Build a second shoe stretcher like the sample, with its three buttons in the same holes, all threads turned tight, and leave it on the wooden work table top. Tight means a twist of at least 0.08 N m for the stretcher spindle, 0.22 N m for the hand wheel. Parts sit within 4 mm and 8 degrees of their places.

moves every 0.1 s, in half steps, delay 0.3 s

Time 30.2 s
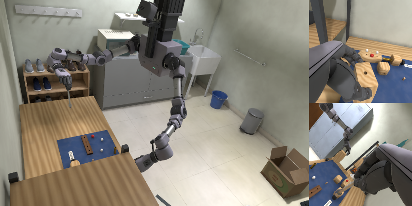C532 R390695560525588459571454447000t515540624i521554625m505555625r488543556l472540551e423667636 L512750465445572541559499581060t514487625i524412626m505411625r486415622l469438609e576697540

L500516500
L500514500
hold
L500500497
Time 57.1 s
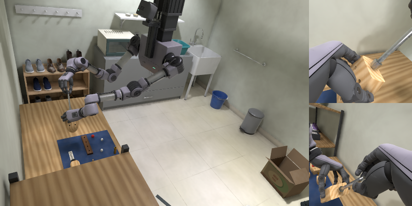C532 R390703562523586455481459411015t515532624i522562625m505562625r489540566l473538559e439702650 L400736542470573562590498544073t514495624i525408628m505407626r485409621l469439609e499683570

R496498502480422539500
R497496503485440530500
R500496500491468516500
R501500501499492504500
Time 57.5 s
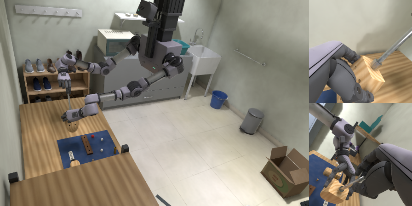C532 R389704562523586454550449430015t515532624i522562625m505562625r489540566l473538559e427683644 L400736542470573562590499544073t514495624i525408628m505407626r485409621l469439609e499683570

hold
hold
R499500499t500502500i500497500m500496500
R499500499501502499500t500504500i500496500m500495500
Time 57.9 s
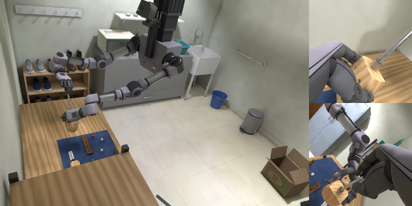C532 R389703563523586454569452445015t515532624i522562625m505562625r489540566l473538559e425676641 L400736543471573562590498544073t514495624i525408628m505407626r485409621l469439609e499683570

R499500499t500504500i500496500m500495500
R499500499500502497500t500504500i500495500m500494500
R499500499500502497500t500504500i500495500m500494500
R499500501501502499500t500504500i500495500m500494500
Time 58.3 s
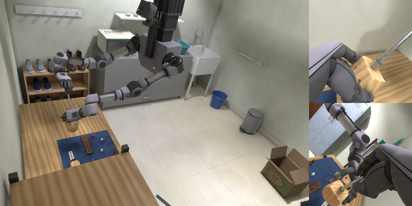C532 R389703562524586455568452444009t515534624i521559625m505558626r489540566l473538559e425676641 L400736542471573562590498544073t514495624i525408628m505407626r485409621l469439609e499683570

R500500500501504499500t499500500i500496500m500498499
R500500500503508497500t500508497i500497498m500496497r500500499l500500499
R500500500509532484500t502517494i500494497m500492495r500500497l500500497
R500500500516560468500t503523491i499491496m500490495
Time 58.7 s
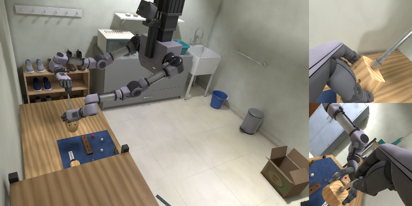C532 R389703562524586455566451443003t515536625i521555626m505554627r489540566l473538559e425677641 L400736542471573562590498544073t514495624i525408628m505407626r485409621l469439609e499683570

R503502500520578458500t503521492i499491496m500490495r500500497
R501500499523584455500i499490496m500489495r500500497l500500498
R500498497523586455500m500489494l500500498
R501498496523586455500r500500497l500500498
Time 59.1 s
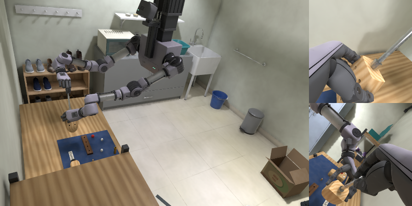C532 R389703562524586455536449422000t515538624i521554625m505553625r489540563l473538557e432693648 L400736543471573562590498544073t514495624i525408628m505407626r485409621l469439609e499683570

R501498496524588454500r500501497l500501498
R500498497524588454500
R499500499524588454500r500501498l500501498
R499500499526588455500
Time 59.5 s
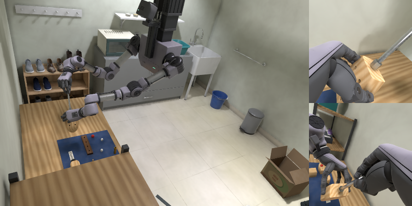C532 R389703562524586455465465413000t515538624i521554625m505553625r489540559l473538554e446705647 L400736543471573562590498544073t514495624i525408628m505407626r485409621l469439609e499683570

R498498496526586455500
R498498496526586455500r500501499l500501499
R498498496527586454500
R500500497527586454500
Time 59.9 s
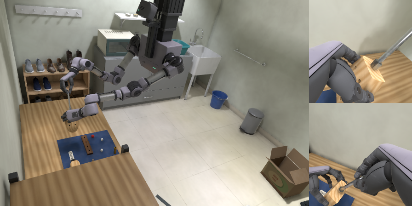C532 R389703562524585454412500453000t515538624i521554625m505553625r488541557l473539552e458702634 L400736542471573562590498544073t514495624i525408628m505407626r485409621l469439609e499683570

R499500499527584454500
R499500499527584454500
R499498499527586454500
R499498499526584455500
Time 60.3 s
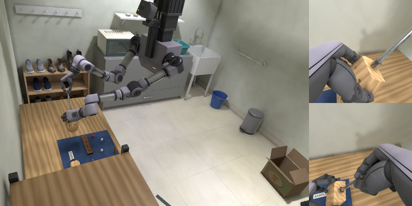C532 R389703562524585453409536519000t515538624i521554625m505553625r488542556l472540552e457690622 L400736542471573562590498544073t514495624i525408628m505407626r485409621l469439609e499683570

R499498501518558470500
R500498503510524487500
hold
R500500500500500500500
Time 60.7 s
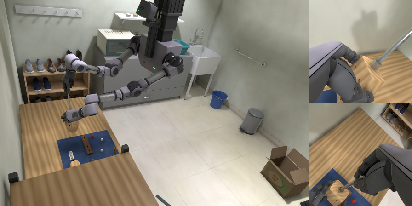C532 R388703561524586454454551572000t515538624i521554625m505553625r488542556l472540552e447671617 L399736542471573562590498544073t514495624i525408628m505407626r485409621l469439609e499683570

Rt503518493m500491496r500501499l500500499
Rt501508497i500496498m500496498
R499500499499496501500t500499500i500501500m500501500r500499500l500500501
R499498499491472516500r500499501l500500501
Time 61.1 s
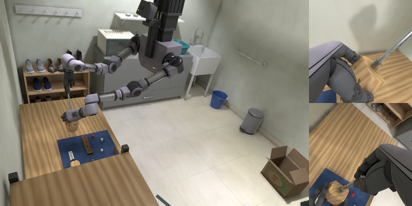C532 R389703562524586455459551576000t515538624i521554625m505553625r488542556l472540551e447670617 L399736542471573562590499544073t514495624i525408628m505407626r485409621l469439609e499683570

R500498497481438532500i500501500m500501500
R503502500477418542500t500499500
R501500501476414546500t500499500i500501500m500502500
R501498501474412547500t500495500i501506500m500507500r500500501l500499501
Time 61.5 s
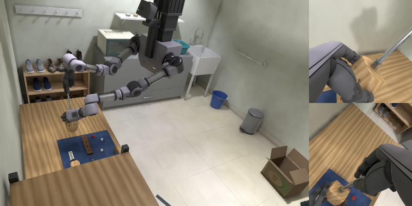C532 R389703561525586455437550560004t515536624i521556625m505554626r488542556l472540552e451679618 L399736542471573562590498544073t514495624i525408628m505407626r485409621l469439609e499683570

R503500500476414546500t500494500m500509499r500499505l500499504
R500500500474412547500t500496500m500506500r500498506l500498505
R500500500476414546500t500499500m500502500r500498506l500499505
R501500501474412547500t500501500r500499505l500499504
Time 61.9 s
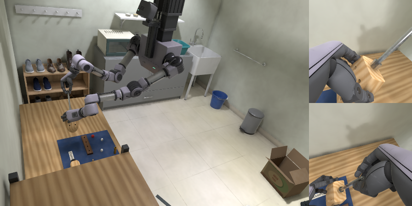C532 R389703561524586455403526497013t515532624i522561625m505560625r488542558l473539553e459696626 L400736542471573562590498544073t514495624i525408628m505407626r485409621l469439609e499683570

R501500501474412545500m500499500
R500500500476414543500
R499500501474412545500
R499502501474412545500
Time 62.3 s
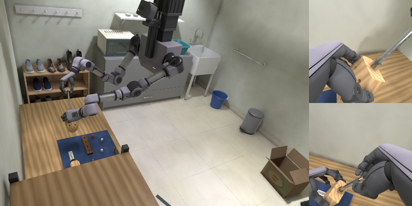C532 R390703562524586456425487436016t515531624i522562625m505562625r489540565l473538559e454705639 L400736542471573562590498544073t514495624i525408628m505407626r485409621l469439609e499683570

R497500503474414542500
R497498503474412542500
R497498503474410545500
R496498502477416542500
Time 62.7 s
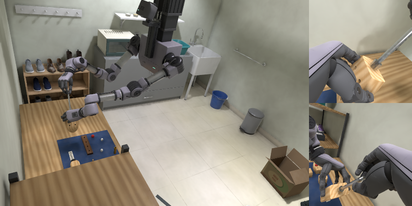C532 R390704562523586455488457411015t515531624i522562625m505562625r489540565l473538559e440702650 L400736542470573562590498544073t514495624i525408628m505407626r485409621l469439609e499683570

R497498500480424539500
R499498501482438530500
R500498500489464517500
hold
